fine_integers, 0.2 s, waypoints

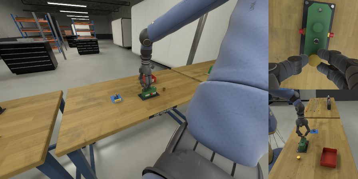R 507 -606 106, 0 -1 -100, -96 29 0, 16, tips 0 -20 176, 15 17 178, -15 18 177. Camera 114 -74 474, 59 -62 -52, -73 -69 0
50697,-60587,10612,18665,-25219,125,1556,0,-2024,17593,1517,1736,17794,-1517,1828,17747

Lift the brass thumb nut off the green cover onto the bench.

50746,-60337,10645,23603,-20697,113,85,0,-438,16946,1517,512,17372,-1517,667,17318
